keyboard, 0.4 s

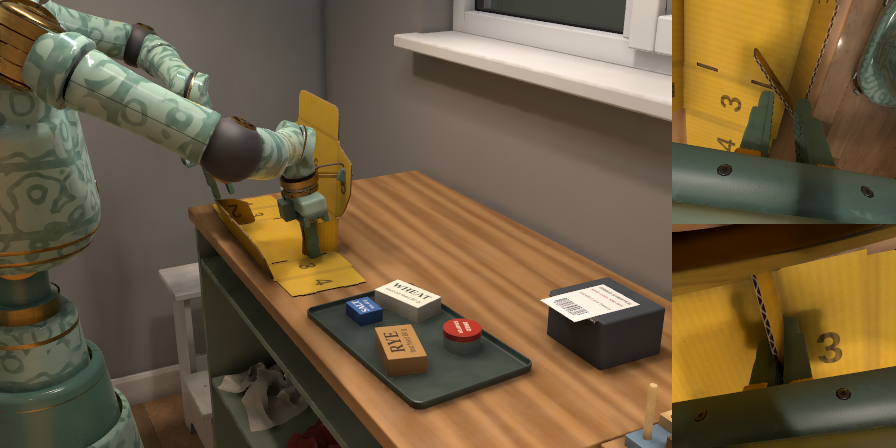R -58 588 1424, 13 99 7, 41 1 -91, 3. L -239 515 1572, 23 97 3, -89 22 -40, 19. Base. Camera 605, -1 35 94, 100 3 0

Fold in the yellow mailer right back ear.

R> x3 L> d34 r9 w92 k16 e1 l1 x16
